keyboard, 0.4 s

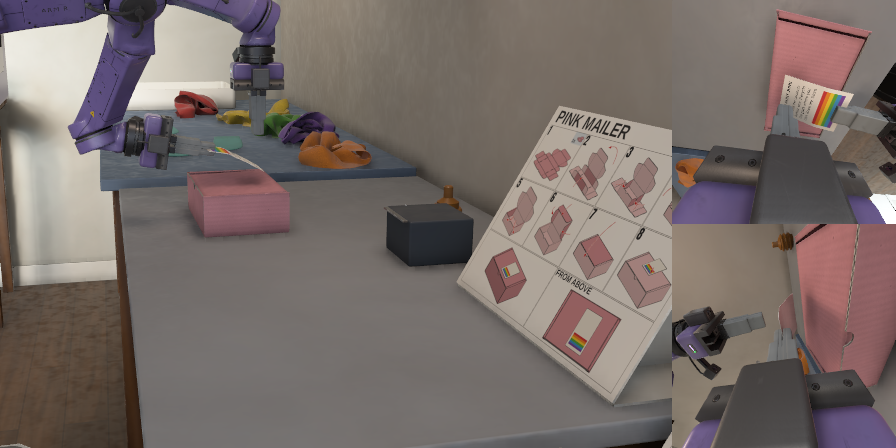R -240 259 1622, 95 17 27, -17 98 -5, 0. L -148 223 1648, 0 100 0, -96 0 -27, 0. Base. Camera 401, 0 24 97, 100 -1 0

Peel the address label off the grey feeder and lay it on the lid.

R> d2 f38 w2 e1 x1 L> d1 f55
